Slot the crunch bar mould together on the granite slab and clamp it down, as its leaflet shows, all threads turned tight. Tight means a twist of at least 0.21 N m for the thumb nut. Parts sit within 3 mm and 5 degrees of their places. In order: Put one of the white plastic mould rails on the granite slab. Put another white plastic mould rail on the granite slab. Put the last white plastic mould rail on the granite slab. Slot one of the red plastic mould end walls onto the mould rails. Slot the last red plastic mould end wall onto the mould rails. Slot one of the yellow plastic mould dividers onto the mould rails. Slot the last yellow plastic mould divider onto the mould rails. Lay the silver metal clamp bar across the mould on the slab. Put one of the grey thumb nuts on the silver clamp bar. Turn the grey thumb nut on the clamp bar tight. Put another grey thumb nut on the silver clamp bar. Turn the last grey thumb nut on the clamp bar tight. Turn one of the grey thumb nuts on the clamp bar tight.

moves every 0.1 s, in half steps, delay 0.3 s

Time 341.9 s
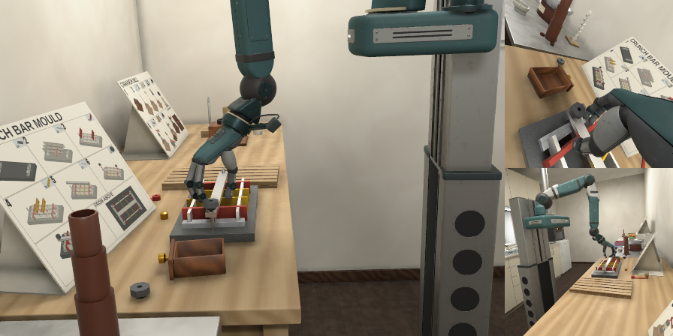C515 R482585503500600500409500460038t515519624i523571625m506574625e510445519

R506498478500494500500i500503500
R521498482499494502500
R523500477499494502500
R517500472500494500500t505502500
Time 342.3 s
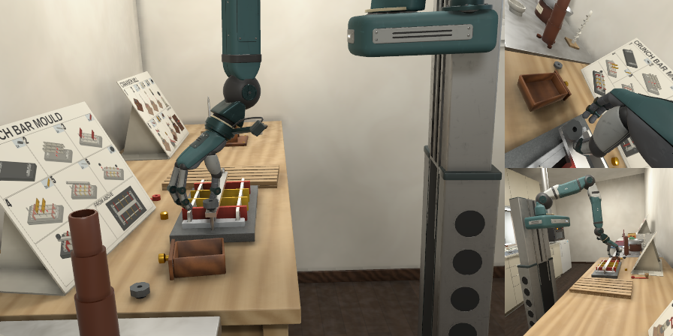C515 R475586496500600500409500458040t513519624i524573625m506574625e511446517

R508498470500494500500
R499498470500494500500t505504500
R502498473500494500500t504505499
R535500496500496500500t502505499
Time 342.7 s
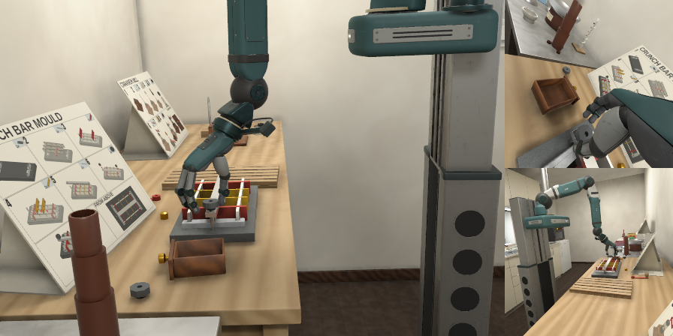C515 R479586491500600500412500453043t513516625i524574625m506574625e513446514

R565500520499496502500t499501500
R543500524499500502500t498499500
R500500518500504500500
R480502517501506498500
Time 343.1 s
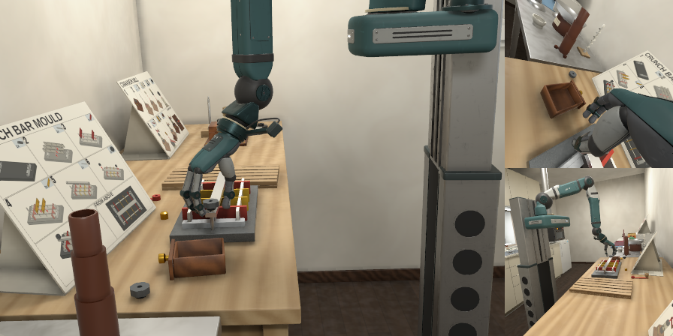C515 R484586488500600500414500450038t518521624i524574625m506574625e514445511

R479502521501508498500t499499500
R483500528500508500500m499497499
R486500531500508500500m499495499
R489500530500508500500m499494499
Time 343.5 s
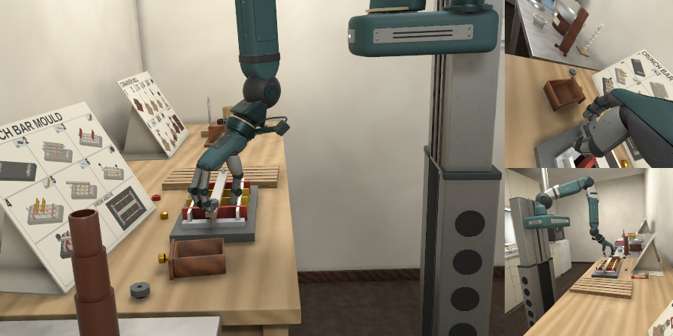C515 R485586492500600500412500452041t516520624i524574625m507577626e514445512

R494500534501508498500m500494499
R501500535501508498500i499495500m500497500
R499502528500506500500i498493500m500501501
R470502498i498491499
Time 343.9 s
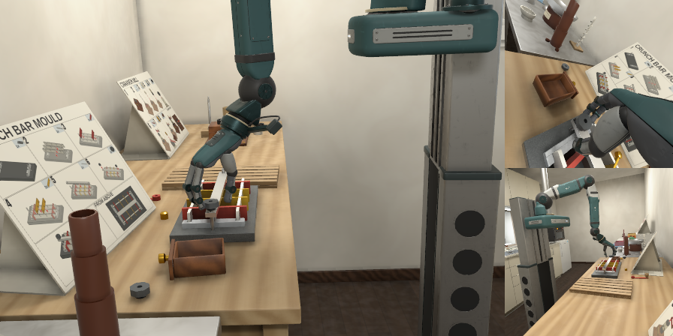C515 R482585497500600499410499457042t515519624i525579625m506574625e512445515

R443502468501498498500i499492499m500502500
R464500466500496500500i500498500
R504498477500494500500i500502500
R523498483500494500500
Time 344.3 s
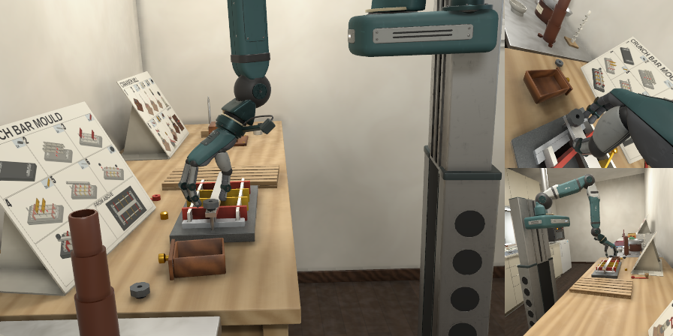C515 R479586500500600499408500460040t515519624i523574625m506573626e511445518

R523500480500494500500i500502500
R515500473500494500500t505502500
R508500470499494502500t506503500
R499498470499494502500
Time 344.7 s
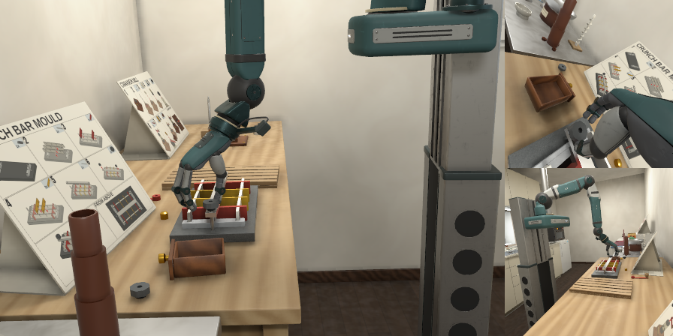C515 R478586494501600500410500456041t511517624i523574625m506574625e512446516

R502498473500494500500t504506500
R537500498500496500500
R567500521500496500500t499501500
R543500524500500500500t498499500
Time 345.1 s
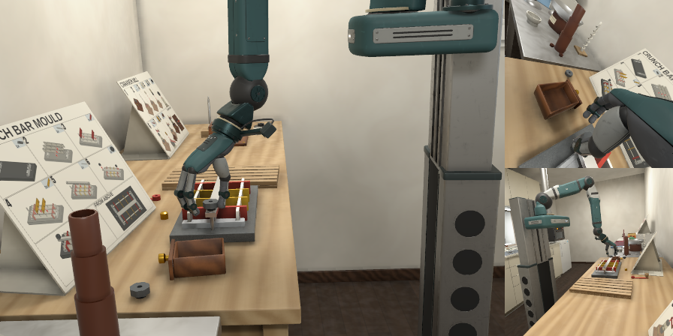C515 R479586488500600500412500452042t516518624i523574625m506574625e513446512

R498500517500504500500t497498500
R478502516500506500500
R479502521500508500500
R483500528500508500500m499497500
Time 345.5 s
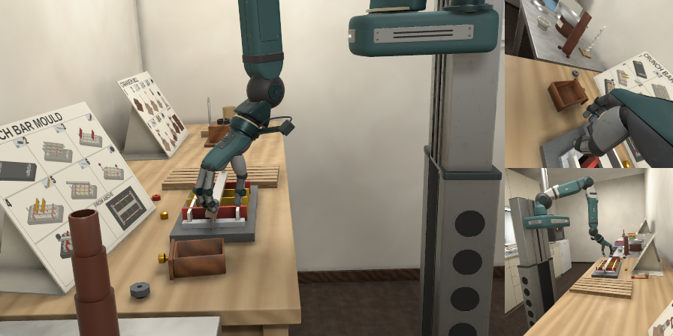C515 R487586490500600500413500450039t516521624i523574625m507575625e515445511

R485500532501508498500
R489502533501508498500m499494499
R495502533500508500500i500498500
R501502533500508500500i499495500m500498500
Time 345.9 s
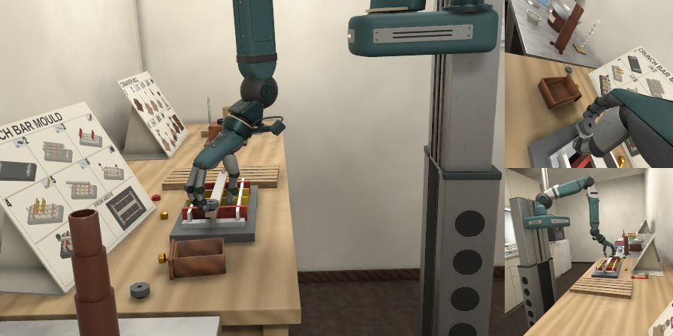C515 R483585494500600499411499454042t515520624i524575625m507578626e513445514

R499502528501506498500i499493499m500501500
R469502499501502498500i499491499
R443500468500498500500i499492499
R465500467500496500500i500498500
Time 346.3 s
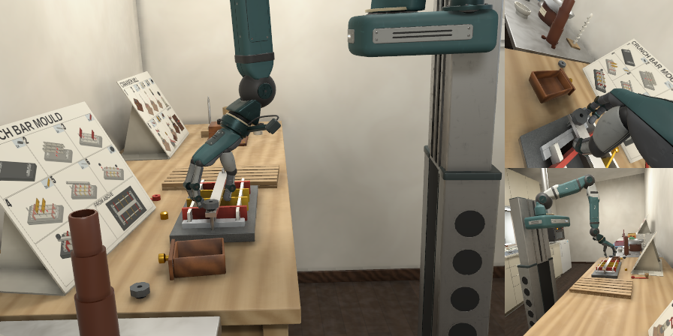C515 R482586500500600499409499459042t515519624i524580626m506573625e511445517

R506500478500494500500i500502500
R521498482500494500500
R521498479500494500500t505500500
R515500473500494500500
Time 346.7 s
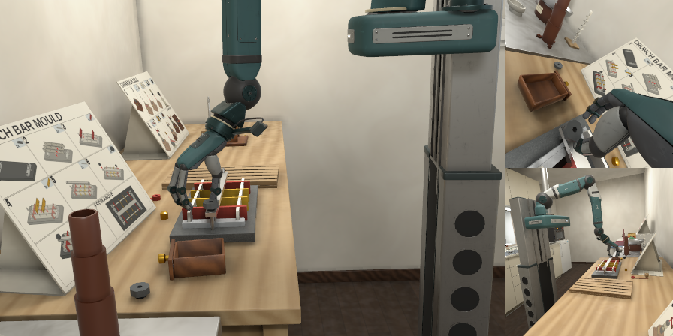C515 R475586496500600500409500458039t512519624i523572625m506574625e511446517

R508500470500494500500t506503500
R499500470499494502500t505505500
R495500472499494502500
R497498482t501504500
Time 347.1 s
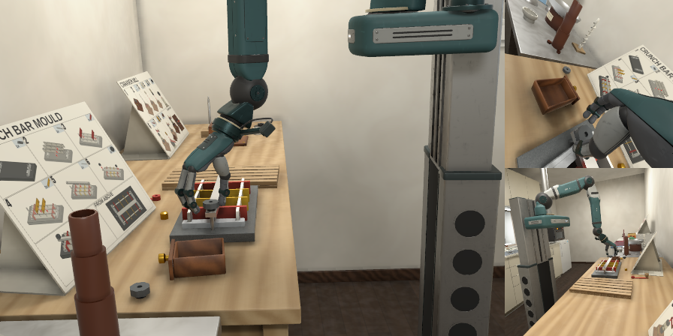C515 R479586491501600500412501453043t514516624i523574625m506574625e513446514

Rt499501500
Rt498499500
R500500500
hold
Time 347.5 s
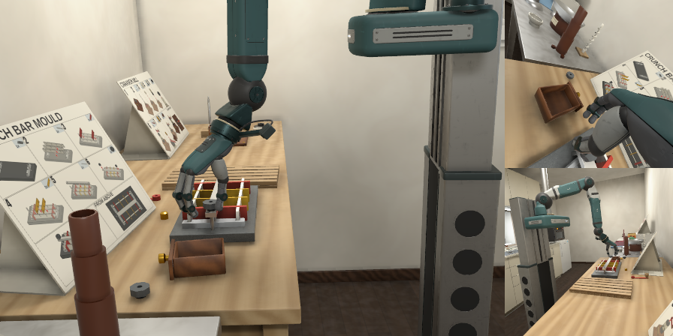C515 R478586486500600500413500450038t518521624i523574625m506574625e514446511

Rt499499500
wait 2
R539500516501498498500
R571500528
R543500524500500500500
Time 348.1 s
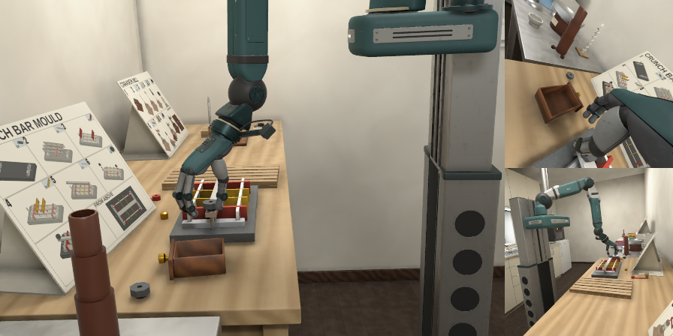C515 R478586486500600500413500450040t515519624i523574625m506574625e514446511

R497502519500504500500
R477502517500506500500
R479502521500506500500
R483500528501508498500
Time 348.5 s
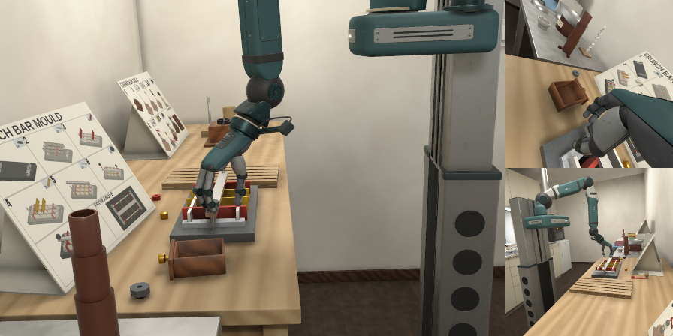C515 R487586490500600500413500450040t515519624i523574625m507575625e515445510

R486500531501508498500
R489500530500508500500m499495499
R494502532500508500500i500498500m500495499
R499502534500508500500m500499500
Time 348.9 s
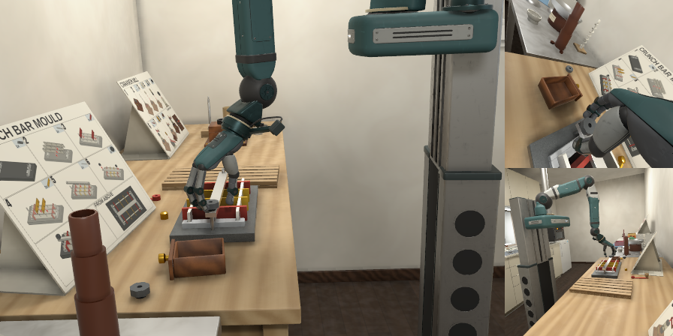C515 R483586494500600500411500454042t515519624i524575625m507578626e513445514

R505500534501506498500i499494500
R504500522501504498500i499492500
Ri499491500m500501500
hold
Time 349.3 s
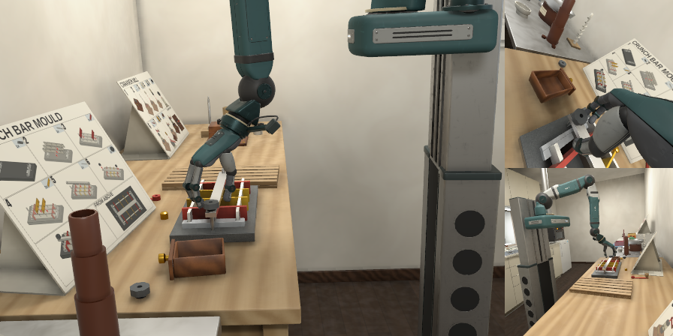C515 R482586499500600499409500458042t515519624i525580625m506573625e511445517

R503502503i500494499
hold
hold
hold
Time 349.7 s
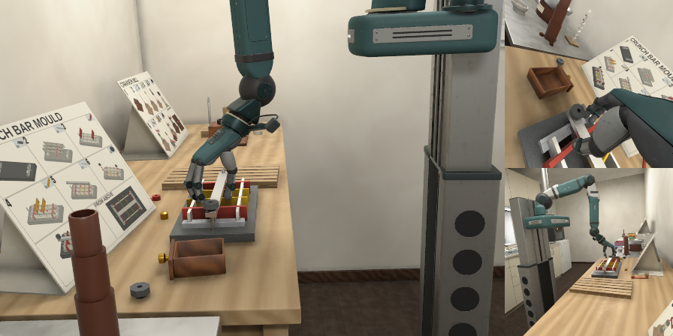C515 R482586502500600500408500460040t515519624i523573626m506574625e510445519

R467502477500498500500
R440502456500496500500i500498499
R468500464500494500500i500502500
R510500480500494500500i500504500
R526498483499494502500i500504501
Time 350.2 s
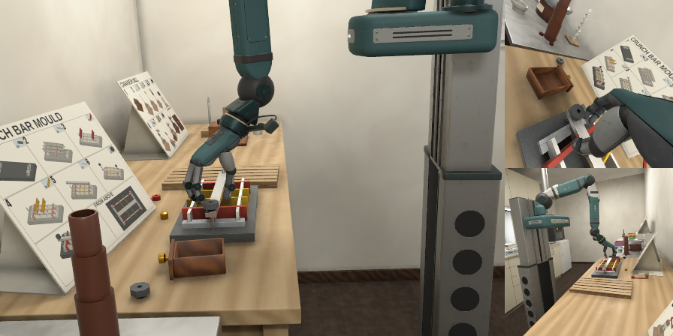C515 R479586501500600500408500460038t515519624i524570625m506574625e510446518

R523498480499494502500
R514500475500494500500t502501500
R507502471500492500500
R499500467500494500500
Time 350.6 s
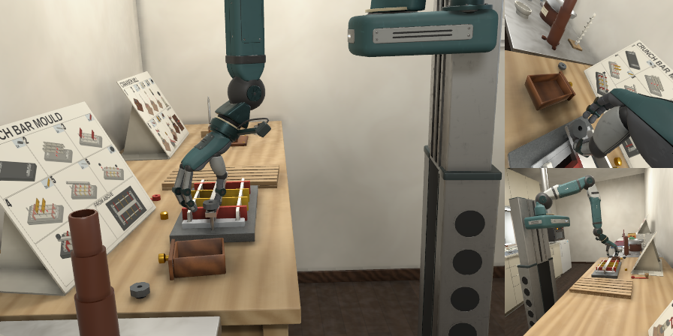C515 R477586495500600500410501456040t514518624i524573625m506574625e512446515

R501498472500494500500t501502500
R534500495500496500500
R565500520500496500500t500501500
R538500523500500500500
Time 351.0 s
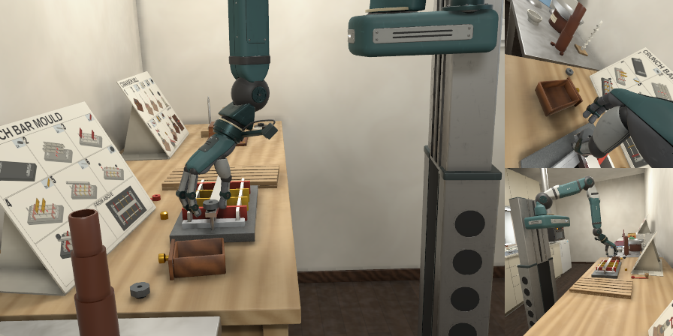C515 R479586489500600500413500451041t515518624i524575626m506574625e513446512

R494500516500504500500
R474502514500506500500
R476502521500508500500
R482500527500508500500
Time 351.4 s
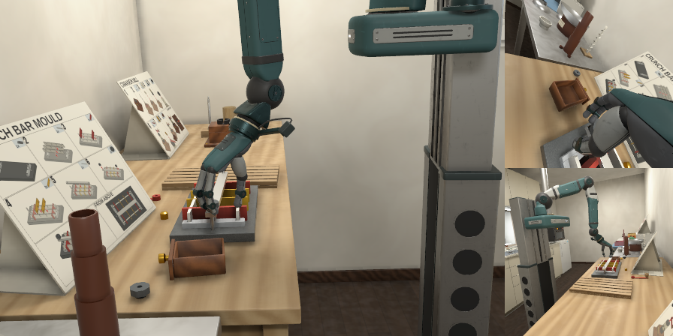C515 R488586490500600500414500449040t516520624i524575626m506575625e514446510

R486500531501508498500
R489500530501508498500m499496500
R495500530500508500500
R502500534500508500500i499497499m500499500
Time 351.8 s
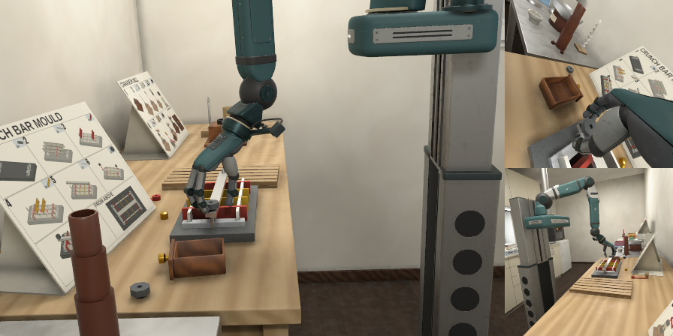C515 R483586494500600500412500453041t516520624i524575626m507577626e513446514

R508500533500506500500i499495499m500501500
R507500522i499493499
Ri500492499
Ri500493499
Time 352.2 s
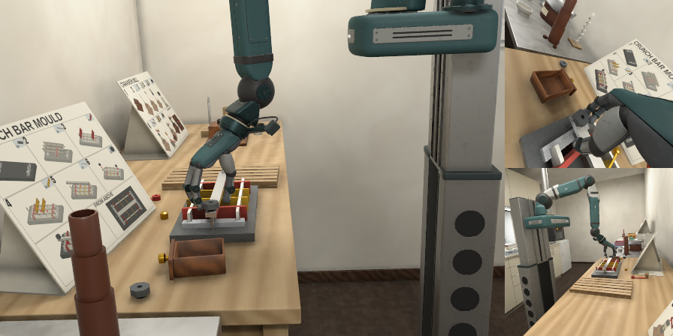C515 R482586499500600500409500458041t516520624i524579626m506573625e511446517

R502500501
Ri500495500
hold
Ri500496500
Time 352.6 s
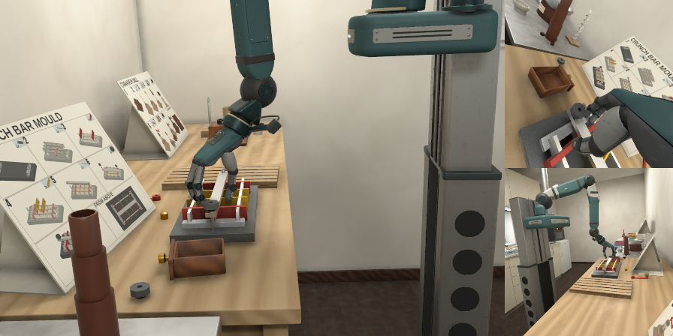C515 R482586502500600500408500460040t516520624i524575625m506574625e510445519

hold
R495500496
R466500475
R442500457500496500500i501498500
R468500464500496500500i501502500
R510500480500496500500i500504500
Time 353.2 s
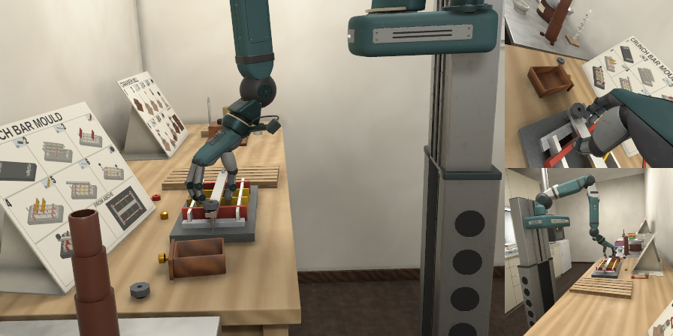C515 R482586502500600500408500460038t516520624i523572625m506574625e510445519

R526498483500494500500t501500500
R524498479500494500500
R515500473500494500500t503501500
R507500471500494500500
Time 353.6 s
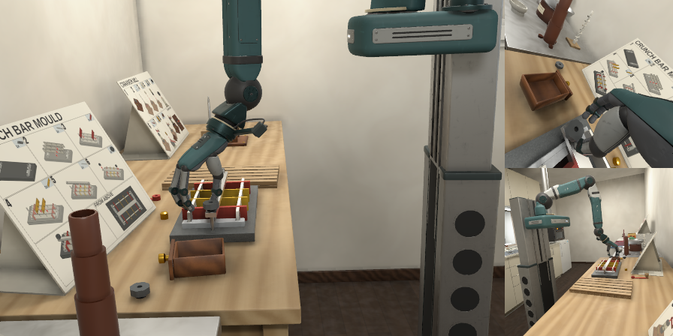C515 R476586496501600500410500457039t513519624i524572625m506574625e511446516

R498500469500494500500t502501500
R499500470500494500500
R534500495500494500500t501502500
R565500520t499501500
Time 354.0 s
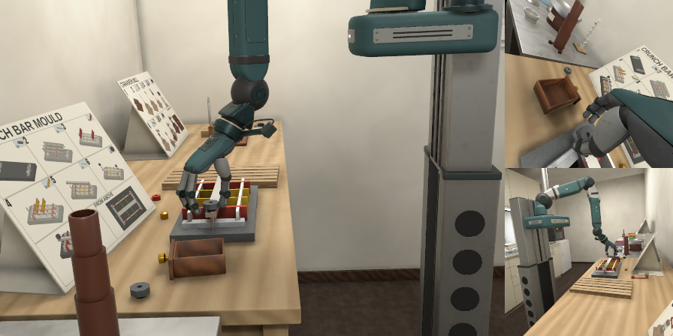C515 R480586490501600500412501453041t515518624i524574625m506574625e513446513

R538498523499500502500
R494500516500504500500
R477502514501506498500
R477502520500508500500
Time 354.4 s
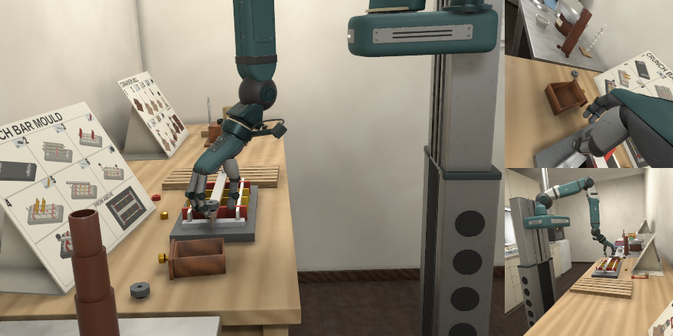C515 R486586489501600500414501449040t516519624i524574625m506574625e515446510

R482500527500508500500m500498499
R485500529500508500500
R488500529500508500500
R495500530500506500500
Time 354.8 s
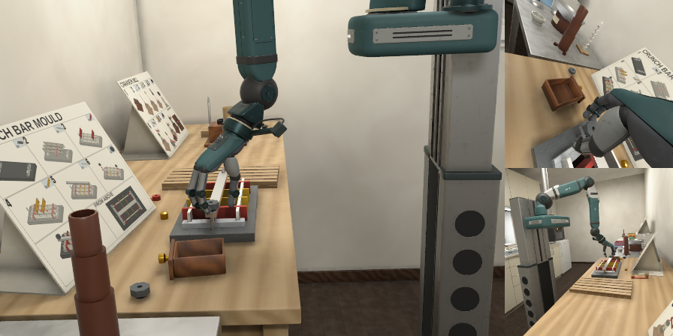C515 R484586492500600500412500452040t515520624i524574625m506576626e513446513

R504500532500506500500
R508500533500506500500i499496500m500500501
R507500522i499494500
Ri500493500
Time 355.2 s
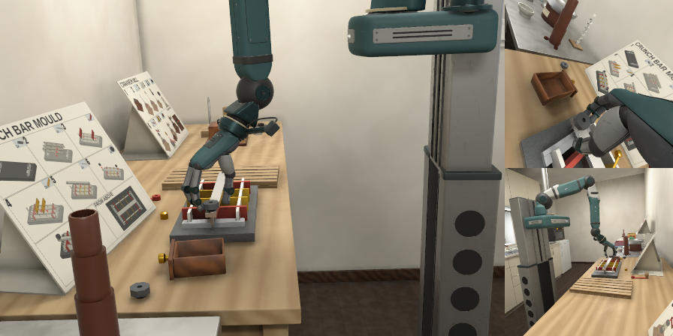C515 R481586498500600500410500457041t515520624i524578625m506574625e511446516

hold
R502500501i500495499
Ri500495499
hold
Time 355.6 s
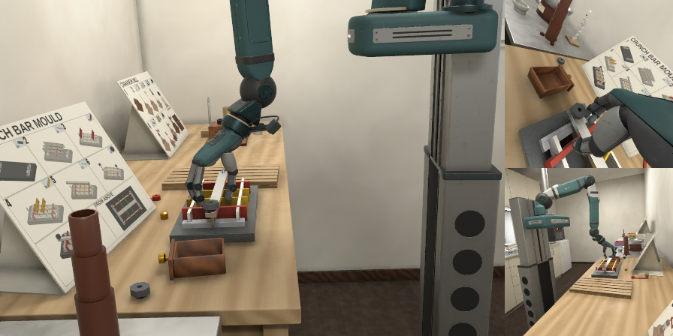C515 R482586502500600500408500460040t515519624i524576626m506574626e510446519

hold
hold
R466500475i500498500
R439498454500496500500i500499500
